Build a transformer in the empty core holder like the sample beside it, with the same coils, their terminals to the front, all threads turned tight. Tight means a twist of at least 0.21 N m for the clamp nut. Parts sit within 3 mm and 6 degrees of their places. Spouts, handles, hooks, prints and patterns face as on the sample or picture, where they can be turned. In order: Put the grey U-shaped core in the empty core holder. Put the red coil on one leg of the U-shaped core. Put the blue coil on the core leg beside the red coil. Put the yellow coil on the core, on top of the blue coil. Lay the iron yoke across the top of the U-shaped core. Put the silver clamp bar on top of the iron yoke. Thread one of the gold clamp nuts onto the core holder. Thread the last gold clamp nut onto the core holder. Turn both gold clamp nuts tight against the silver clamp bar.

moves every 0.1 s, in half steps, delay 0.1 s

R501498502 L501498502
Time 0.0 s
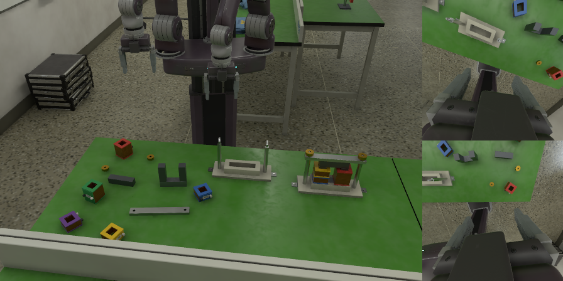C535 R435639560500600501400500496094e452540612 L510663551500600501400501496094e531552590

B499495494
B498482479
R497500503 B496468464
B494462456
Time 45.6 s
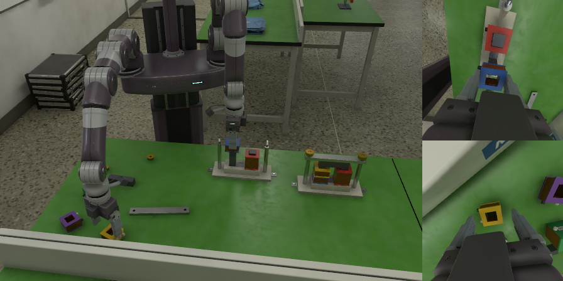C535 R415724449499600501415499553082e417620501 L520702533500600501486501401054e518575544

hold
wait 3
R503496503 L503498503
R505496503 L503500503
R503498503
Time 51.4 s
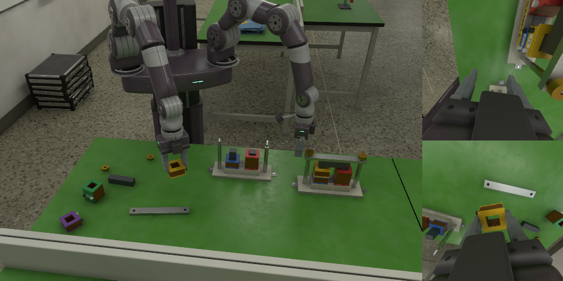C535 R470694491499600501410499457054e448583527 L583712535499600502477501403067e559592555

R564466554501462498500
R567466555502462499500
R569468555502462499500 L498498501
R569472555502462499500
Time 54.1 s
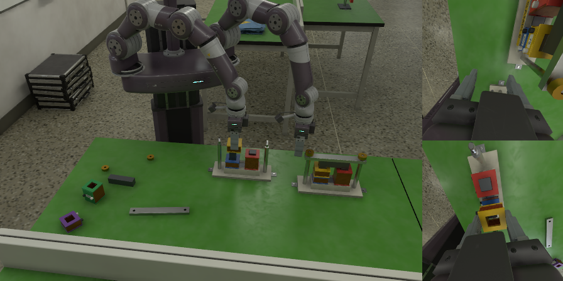C535 R521701531499600500485500401054e479592551 L582712535499600501477501403067e559591555

L498498501
R499496502
hold
R494500508
R491502511
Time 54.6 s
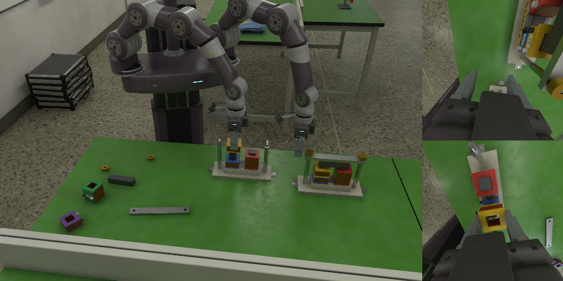C535 R520701531499600500485500401054e479592551 L582712535499600501477501403067e559591554

R492504509
R495504504501500502500
R496504501
R498504501
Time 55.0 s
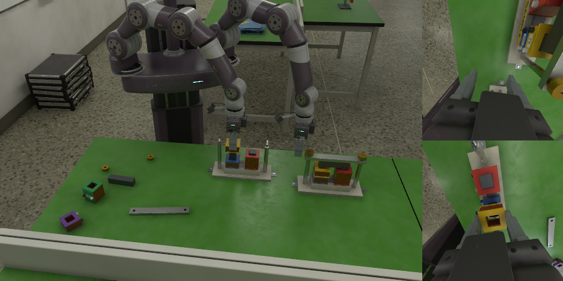C535 R519703532499600501485500401054e479593552 L582712535500600501477501403067e559591554

R499506502
R499508502
R497512503
R496516501
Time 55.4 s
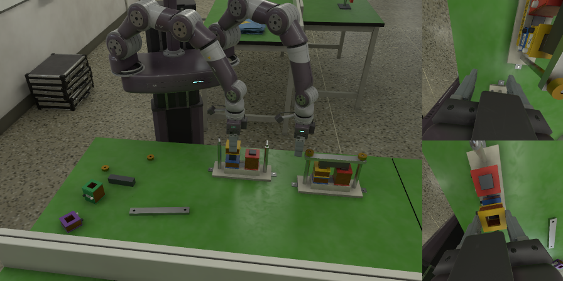C535 R519705532498600501485500401054e480594551 L582712535499600501477501403067e559591554

R496524501
R498528501
R499526502
R499518502
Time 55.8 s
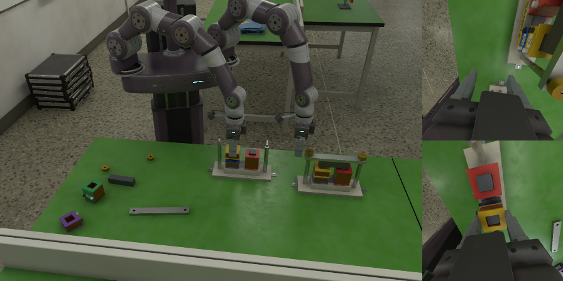C535 R519711532498600501485501401054e481599551 L582712535499600501477501403067e559591554

R496510501
R496504501
hold
hold
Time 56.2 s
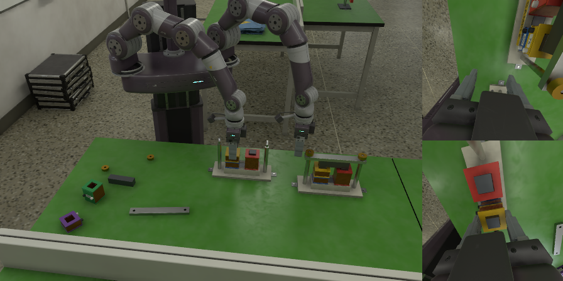C535 R519714532499600501485500401054e481601550 L582712535499600501477501403067e559591554

hold
R499500502500500500513
hold
hold
hold
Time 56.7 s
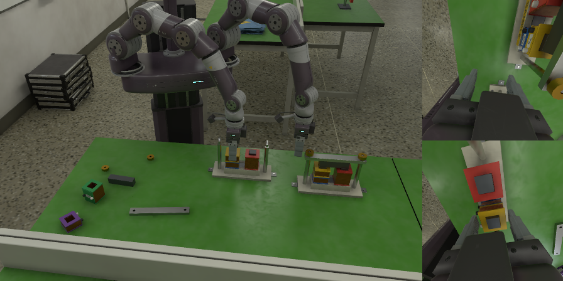C535 R519714532498600501485500401067e482602551 L582712535499600501477501403067e559591554

R496486501 L496486501
R496468501 L492466500
R491444498 L479446500
R481422493 L458430498
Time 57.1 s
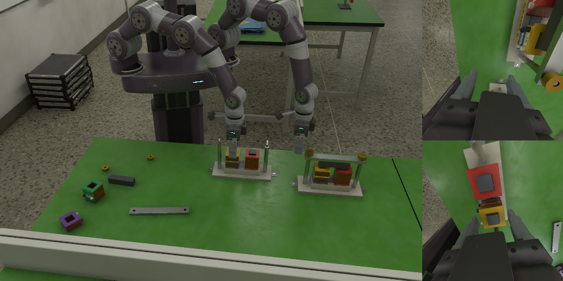C535 R519709532499600501485500401067e481599551 L581707535500600501477501403067e558588555

R463414482500498500500 L434428495
R439424470 L412440493
R420440463500498500500 L397454491
R408458459500496500500 L393466490
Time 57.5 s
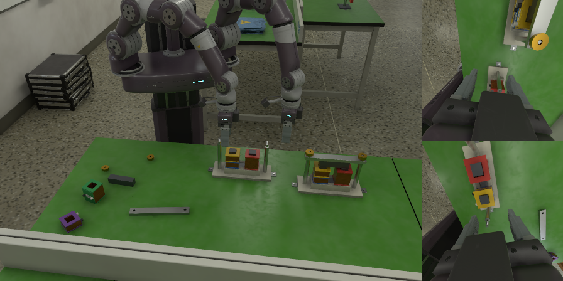C535 R510693527499600500486500401067e473584550 L566694533500600501477501403067e547575557

R402472458 L391478491
R397484462499498502500 L389486492
R397492464499496502500 L389490492499500502500
R396496466 L387494492
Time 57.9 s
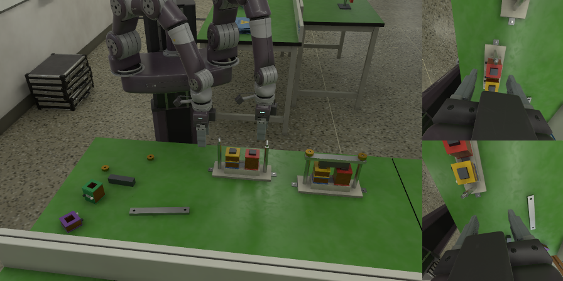C535 R489688518500600501489500401067e460574546 L543689531501600501477502403067e532568556

R393500470499498502500 L386498490
R391504470499498502500 L384502491
R390508475499498502500 L386504490499500504481
R391510478499496502500 L389506492
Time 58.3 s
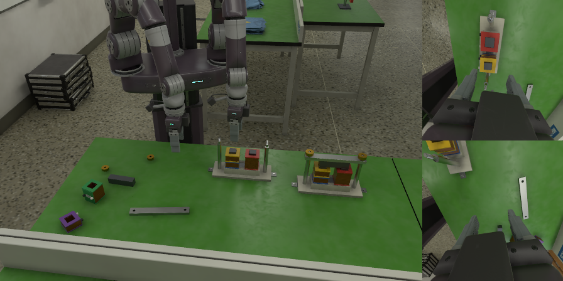C535 R466688512500600501491501400067e448571541 L519689528501600501477501403065e517567554

R390512483 L387508492
R391514485499498502500 L387508492
R392516488499498502500 L386510490
R391516493 L389512492
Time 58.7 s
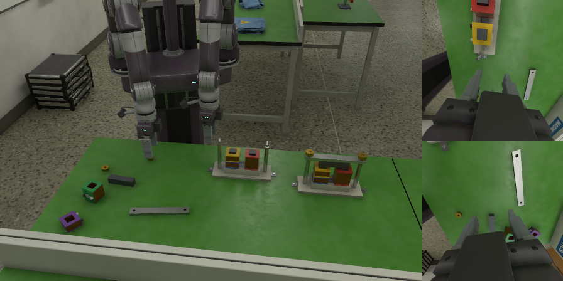C535 R443691508500600501493500400067e435571536 L496691526501600501478501403048e503569552

R392516495499498502500 L389512493
R391518497499496502500 L389514492
R392518501 L389516493
R392516503501498502500 L389518492
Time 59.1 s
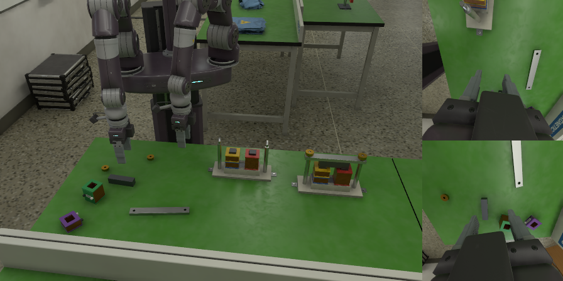C535 R420695506500600500495500400067e421572532 L472694524501600501478501403048e488573551

R392516507501496502500 L391520493
R392518509 L393522492
R391518512499498504500 L393526492
R391518514499498504500 L394530494
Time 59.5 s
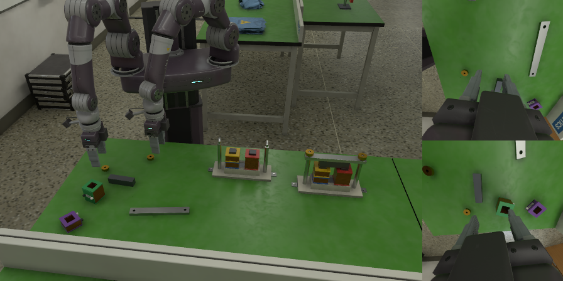C535 R396699507501600500497500400067e406576531 L448699521501600501478501403048e474581550

R394516515 L396532494
R393518520501498502500 L398538493
R396518523501496502500 L404548493
R397518525 L413556495
